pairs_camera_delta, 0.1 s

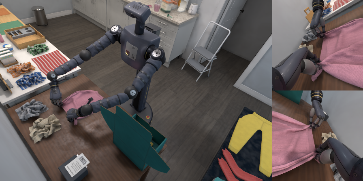R -580 104 1257, -1 78 63, 31 60 -74, 0, tips 14 41 125, 21 53 126, 4 53 126, -12 47 121, -28 49 110. L -452 199 1185, -23 62 75, 94 33 2, 0, tips 15 -38 124, 22 -53 126, 1 -51 125, -13 -47 122, -27 -49 109. Base. Camera 1057, 11 -70 -71

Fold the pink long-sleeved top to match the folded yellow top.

R: position x=+0 y=-1 z=+0 rotation rx=+0.0 ry=-0.1 rz=+0.2 thumb thumb_x=+6 thumb_y=+43 thumb_z=-26 index index_x=-3 index_y=-26 index_z=-13 middle middle_x=+1 middle_y=-14 middle_z=-7 ring ring_x=+0 ring_y=+0 ring_z=+0 little little_x=+0 little_y=+0 little_z=+0 | L: position x=+0 y=-1 z=-1 rotation rx=-0.2 ry=-0.1 rz=+0.0 thumb thumb_x=+7 thumb_y=-41 thumb_z=-24 index index_x=-4 index_y=+27 index_z=-13 middle middle_x=+3 middle_y=+11 middle_z=-7 little little_x=+0 little_y=+0 little_z=+0 | base forward=+0 left=+0 turn_left=+0.0
